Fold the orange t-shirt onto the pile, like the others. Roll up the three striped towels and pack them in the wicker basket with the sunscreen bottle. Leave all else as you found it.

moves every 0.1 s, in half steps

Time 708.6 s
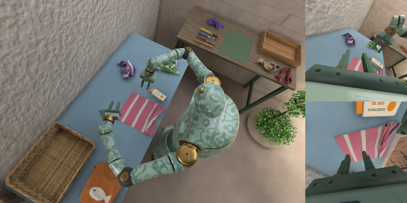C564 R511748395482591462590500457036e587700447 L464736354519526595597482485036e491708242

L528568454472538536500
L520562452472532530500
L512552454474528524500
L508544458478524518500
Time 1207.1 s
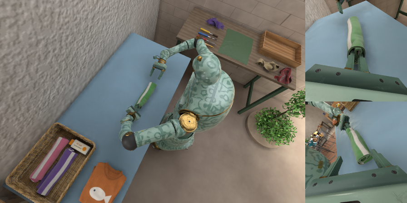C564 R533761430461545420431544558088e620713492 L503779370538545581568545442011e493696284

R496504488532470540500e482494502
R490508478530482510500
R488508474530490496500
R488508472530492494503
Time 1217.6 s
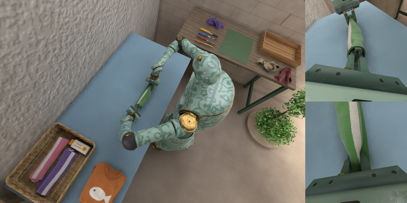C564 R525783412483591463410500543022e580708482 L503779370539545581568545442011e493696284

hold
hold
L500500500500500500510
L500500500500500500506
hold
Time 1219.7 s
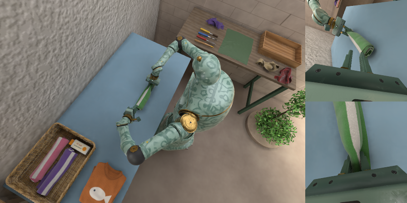C564 R525784412483591463410500543022e580708483 L499762360539545580498587451027e501690266

L500500500534540570500
L498498498534540572504
L500498500536540570500
L500500500536540570505
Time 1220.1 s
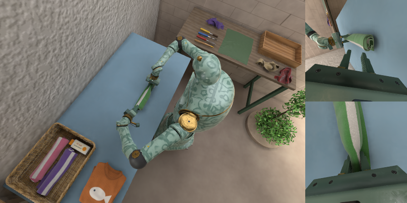C564 R525784412483591463410500543022e580708482 L498762359539545580440579485036e504696262

L500500500536540570500
L502498500534540570504
L502500502534540570500
L500500502536540570505
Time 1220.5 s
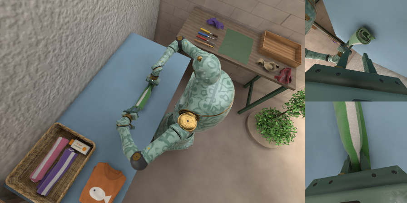C564 R525783412483591463410500543022e580708482 L498762360539546580410535525045e505700261

L500500500536540570500
L500498498536540572504
L502498500536540572500
L502500500536540572506
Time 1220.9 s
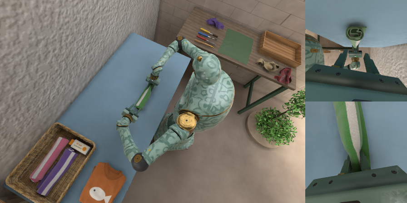C564 R525783412483591463410500543022e580708482 L499762359539545580420474554055e506703259

L500500500536540572500
L500498500536540574505
L500498500536542574500
L500500500536542574506e502504498
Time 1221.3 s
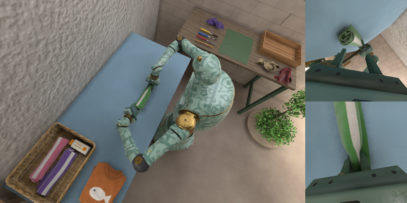C564 R525783412483591463410500543022e580708482 L498762359539546580469425558066e508705258

L500500500538542574500
L500498500536542574505
L500500500536542574500
L500500500538542574506
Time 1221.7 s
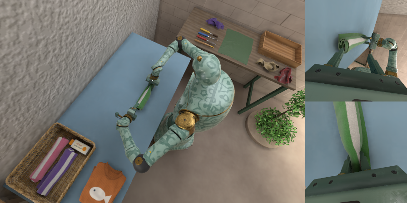C564 R525783412483591463410500543022e580708482 L498762359539546580534412534077e508707258

L500500500538542574500
L500498500536540574505
L502498502536540574500
L502500500536542574506e502504500
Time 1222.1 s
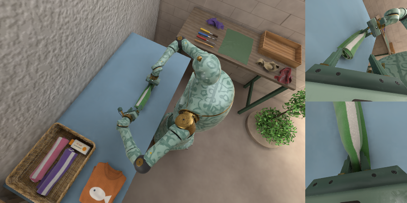C564 R525783412483591463410500543022e580708482 L498762359538546580582443493088e510710257

L500500500536542574500
L502502506524536560500
L508506514500522538500
L512506522482512522500
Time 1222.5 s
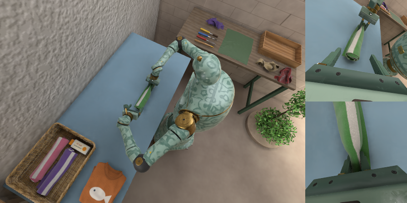C564 R525784412483591463410500543022e580708482 L499763361538553576593479469088e509710258

L512506524478508518500
L510508522478506518500
L512508520478508518500
L512506520478508518503
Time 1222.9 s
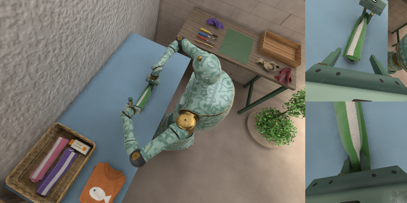C564 R525784412483591463410500543022e580708482 L502764366534568565593485466088e504707264

L510506522478508518500
L510506522478508520500e470478544
L510506520478508520500e470474548
L508506520478506518500
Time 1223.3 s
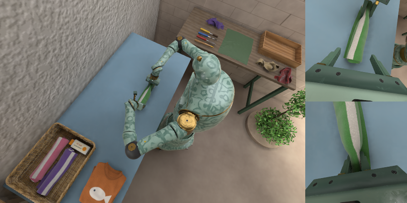C564 R525784412483591463410500543022e580708482 L504766371526583549592494462091e497703274

L510506520478508518500
L510506520478508518500
L508504520478508520500
L506502516482506516500
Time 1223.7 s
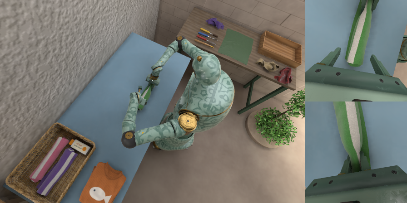C564 R525784412483591463410500543022e580708483 L506767376516593533590500457091e492698287

hold
hold
L500500498
hold
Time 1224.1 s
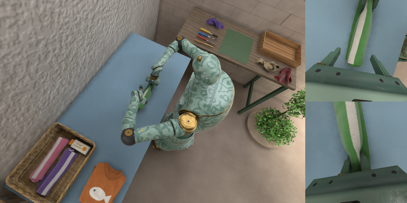C564 R525784412483591463410500543022e580708483 L506768376515594531590500457091e491697290

L504508502498500500500
L508524502
L510536502496500502500
L510536502
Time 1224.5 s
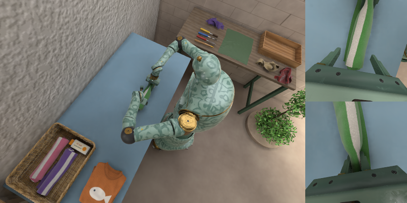C564 R525784412483591463410500543022e580708483 L507773377514595529590500457091e491700292

L508536502498500502500
L504536502
L502534500
L502534500
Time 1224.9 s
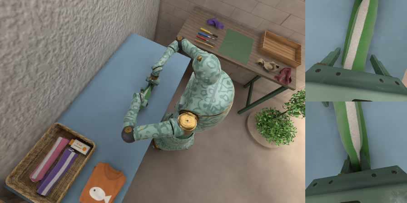C564 R525784412483591463410500543022e580708483 L508780377513595528590500457091e491704294

L502526502
hold
hold
hold
L500500500500500500489
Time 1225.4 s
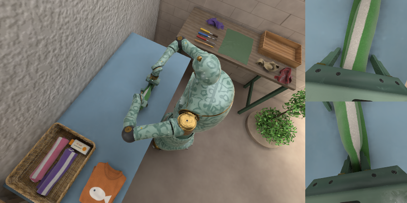C564 R525783412483591463410500543022e580708483 L508784377513595528590500457091e491706295

hold
hold
hold
L502498500500500500490
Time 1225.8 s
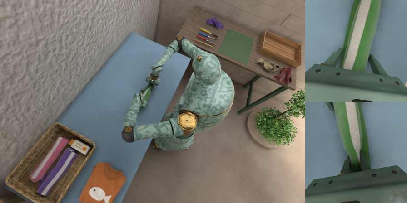C564 R525783412483591463410500543022e580708483 L508784377513595528590500457080e491706295

hold
hold
hold
L500500498500500500490
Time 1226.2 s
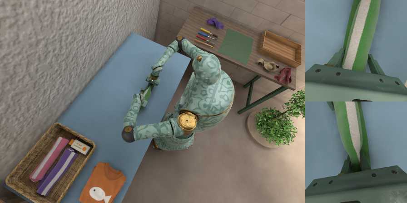C564 R525784412483591463410500543022e580708483 L508784377514595528590500457060e491706295

hold
hold
hold
L500500500500500500490
hold
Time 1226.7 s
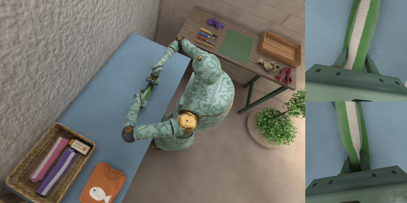C564 R525783412483591463410500543022e580708483 L508784377514595528590500457050e491706295

hold
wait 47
L502498500500500500490
hold
L500500500500500500497
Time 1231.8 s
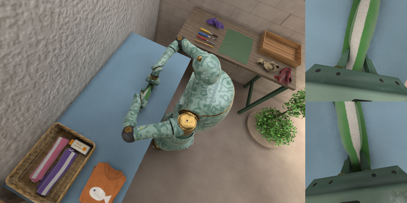C564 R525783412483591463410500543022e580708483 L508784377514595528590500457041e491706295

hold
L500500500500500500490
L500500500500500500490
hold
hold
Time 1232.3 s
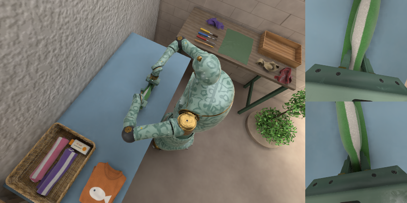C564 R525783412483591463410500543022e580708483 L508784377514595528590500457029e491706295

L500500500500500500490
hold
hold
hold
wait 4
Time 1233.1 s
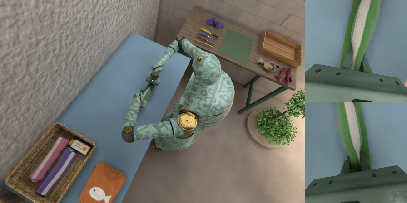C564 R525783412483591463410500543022e580708483 L508784377514595528590500457022e491706295

R494472504 L496472504498500502500
R490442508502500500500 L490442508
R488430510 L488430508498500502500
R486432510502500498500 L488432508
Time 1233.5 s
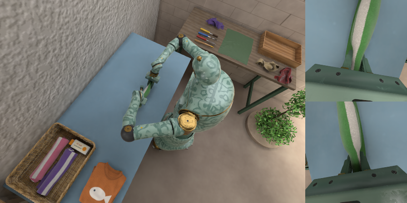C564 R523774413483592464410500543022e581702484 L506774378513595528590501457022e490700295

R476436516502500498500 L478436516496500500500
R468444522504500498500 L466442524496500500500
R464446526 L464446526496500502500
R462446526502500500500 L464446526
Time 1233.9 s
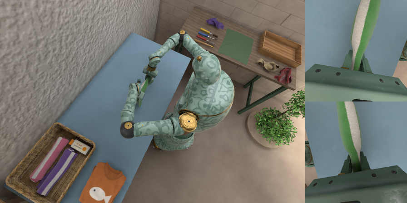C564 R516760418484593466410501543022e579695483 L500760383512596525590500457022e489692299

R462446526504500500500 L464446526498500502500
R462446526 L462446526
R462446528502500498500 L462444528498500502500
R464446528502500498500 L464444528496502502500
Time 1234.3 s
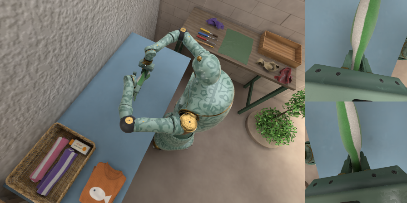C564 R508748424485593467410501543022e576688482 L491748389511596524590500457022e489686305

R464446526504500500500 L464446526
R466448524 L466450524498500502500
R480468514 L480468514
R494490504502500500500
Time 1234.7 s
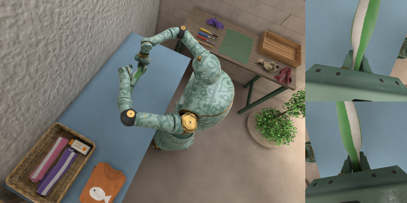C564 R501739428485594469410500543022e574683479 L485739394511597522590500456022e490680311

hold
hold
hold
hold
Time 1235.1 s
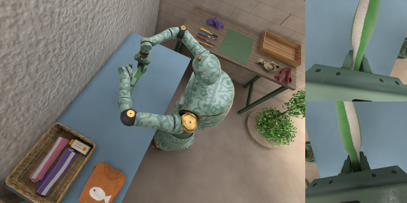C564 R501738428485594469410500543022e574683479 L484739394510597522590500456022e490680311

hold
hold
hold
hold
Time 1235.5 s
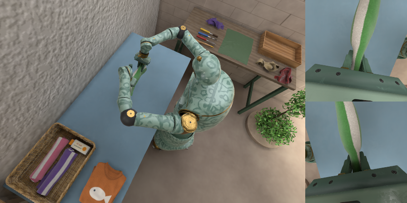C564 R501739428485594469410500543022e574683479 L484739394510597522590500457022e490680311

hold
hold
hold
hold
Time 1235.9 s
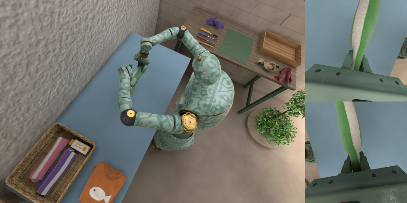C564 R501739428485594469410500543022e574683479 L484739394510597522590500457022e490680311

hold
hold
hold
hold
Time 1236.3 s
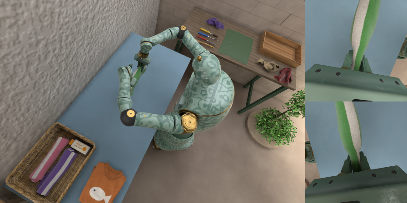C564 R501739428485594469410500543022e574683479 L484739394510597522590500457022e490680311

hold
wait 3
B500503500
B500507500
L500498498 B500512500
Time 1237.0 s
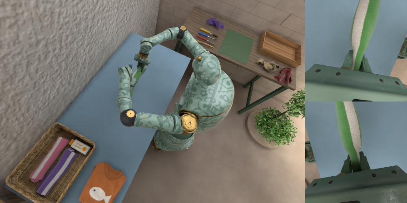C564 R501739427485594469410500543022e573683478 L484739393510597522590500456022e489680310

B500517500
B500522500
B500527500
B500531500
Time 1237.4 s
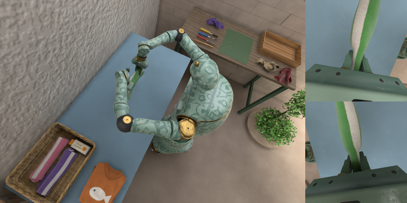C564 R496739419485594469410500543022e569683469 L480739384510597522590500457022e485680301

B501535500
B501540500
B500544500
B500548500
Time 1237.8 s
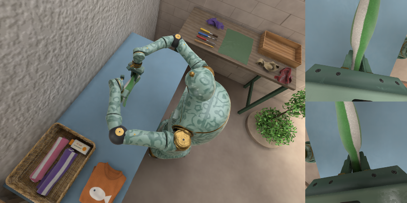C564 R489739403485594469410500543022e561683454 L472739369510597522590500457022e477680285

B500552500
B500555500
B501557500
B501560500
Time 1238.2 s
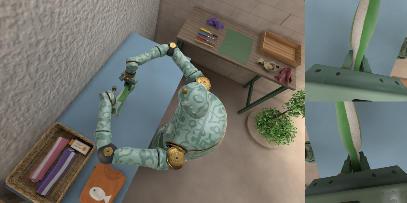C564 R479739384485594469410500543022e550683432 L463739350510597522590500457022e467680264

B500561500
B500563500
B501565500
B501566499
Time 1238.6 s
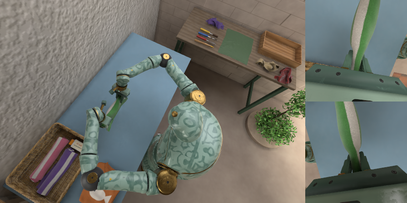C564 R466738356485594469410500543022e538683407 L449738322510597522590500457022e454680239

B500567499
B500567500
B501567500
B501566500
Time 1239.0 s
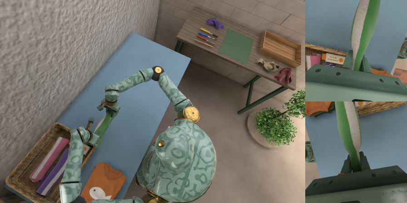C564 R454738333485594469410500543022e525683380 L438738298510597522590500456022e441680212

B500565500
R502498500 B500564500
B500562500
B500561500
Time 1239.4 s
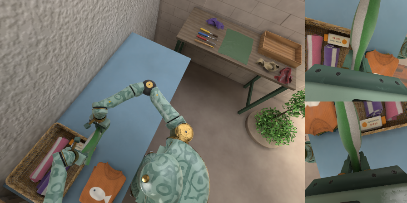C564 R442738307485594469410500543022e513683354 L425738272510597522590500456022e429680186

B501558500
B501556500
B500552500
B500549500
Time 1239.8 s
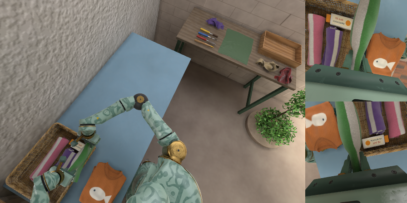C564 R429739281485594469410500543022e502683332 L412739247511597522590500456022e418680164

B500545500
B500541500
B501537500
B501533500
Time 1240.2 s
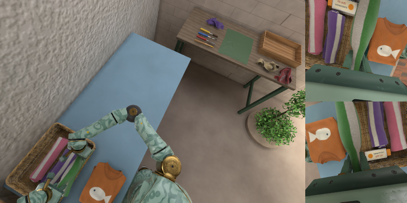C564 R421738265485594469410500543022e493683315 L404739230510597522590500456022e409680147

B500528500
B500523500
B500518500
B500514499
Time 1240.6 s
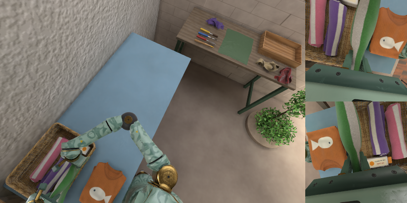C564 R416738255485594469410500543022e489683306 L399739221510597522590500456022e405680138

B500509500
hold
hold
hold
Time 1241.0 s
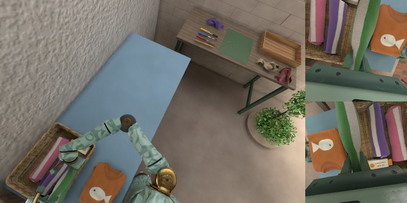C564 R415738253485594469410500543022e488683304 L398739219510597522590500456022e404680136

hold
hold
hold
hold
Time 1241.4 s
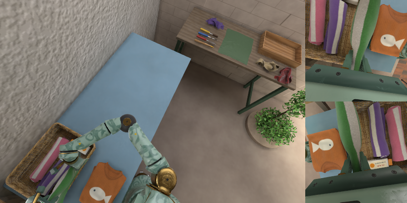C564 R415739253485594469410500543022e488683304 L398739219510597522590500456022e404680136

hold
R470502514504500504500 L470504514502500504500
R438506530506500506500 L438508530502500508500
R426510536506500506500 L426510536502500508500
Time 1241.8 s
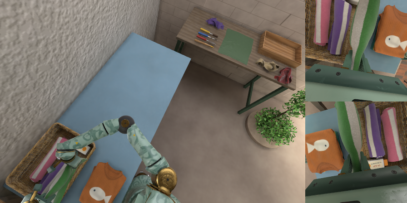C564 R408739256484594471410498543022e484683301 L392739222508597523590503456022e404681140

R426510538508502508500 L426510536502500510500
R428506536508502510500 L428508534504500510500
R430508534508500508500 L430510534504500510500
R446522526508500506500 L446522526502500510500
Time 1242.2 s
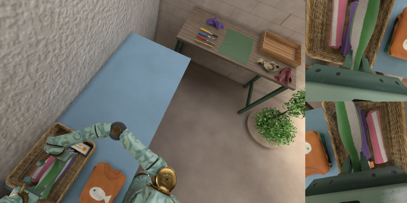C564 R394741263479595475410492544022e475685293 L377741229503597525590508456021e405684151

R466534516508502506500 L466534516500500510500
R476538512508502506500 L474538512500500510500
R476538512508500506500 L476540512500500508500
R474540514508500506500 L476540512502498508500
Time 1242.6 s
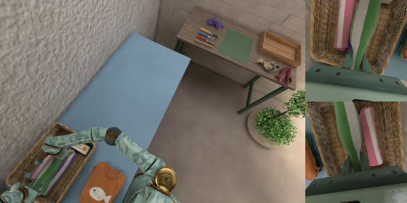C564 R386750267476595481411486544022e471690288 L368750233497597524589514456021e407689158

R478538512508500504500 L480538510500498508500
R498528502504500500500 L498528502498500502500
R518520490500500496500 L516520492498500496500
R526518486496500494500 L526518486498500494500
